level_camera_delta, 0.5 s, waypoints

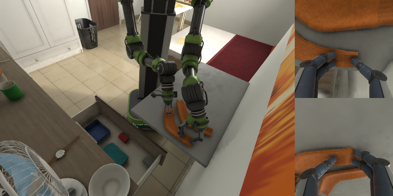R 160 617 498, 21 98 -1, 7 -1 100, 38, tips 0 -27 146, 12 30 146, -12 26 146. L 234 617 333, -13 98 -16, 77 0 -64, 35, tips 0 26 146, 12 -28 146, -12 -25 147. Base. Camera 1487, 5 73 68, 100 -7 0

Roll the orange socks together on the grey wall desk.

R499505491499499500489t500509500i500503501m500492500 L494504505499500500484t500491499i500506500m500510499 B500500500
